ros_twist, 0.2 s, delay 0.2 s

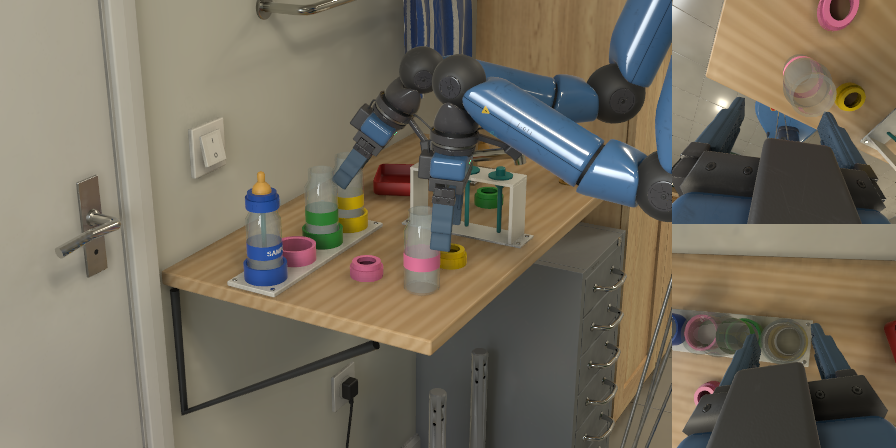R 634 -114 107, 57 -5 -82, -9 -100 0, 65. L 438 124 110, 7 0 -100, -3 -100 0, 94. Base. Camera 260 1647 731, 20 -91 -37, -98 -21 -2

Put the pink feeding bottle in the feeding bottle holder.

right_twist: {linear: {x: -0.097, y: -0.088, z: 0.104}, angular: {x: 0.01, y: 0.02, z: 0.17}}
right_gripper: {position: 0.065}
left_twist: {linear: {x: 0.042, y: -0.034, z: 0.086}, angular: {x: -0.12, y: -0.75, z: -0.38}}
left_gripper: {position: 0.074}
cmd_vel: {linear: {x: 0.000, y: 0.000}, angular: {z: 0.00}}
